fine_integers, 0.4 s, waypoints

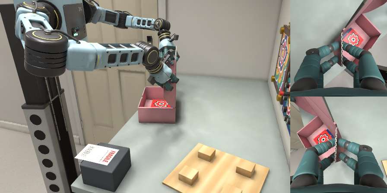R 501 -102 189, 32 62 -72, 76 -62 -19, 0, tips 18 -8 129, 19 5 127, -19 6 127, -19 -7 128. L 505 176 190, 22 -55 -81, -75 -62 22, 0, tips 18 8 129, 19 -5 128, -19 -6 128, -19 7 129. Base. Camera 526 -957 517, -13 91 -40, 99 12 -5
50128,-10156,18939,-23330,-10045,-7929,0,1845,-800,12887,1857,488,12710,-1857,584,12737,-1857,-676,12846,50535,17626,19012,24167,-10366,6104,0,1846,843,12911,1857,-461,12808,-1857,-558,12814,-1857,690,12945,0,0,0

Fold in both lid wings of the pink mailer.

48689,-8547,18564,-23879,-5465,-9505,0,1855,865,12000,1857,-1697,11259,-1857,-1901,11091,-1857,1981,11054,49071,16105,18719,24534,-5298,7531,0,1860,-897,11964,1857,2020,11139,-1857,2136,10991,-1857,-2201,10852,-3,-12,3
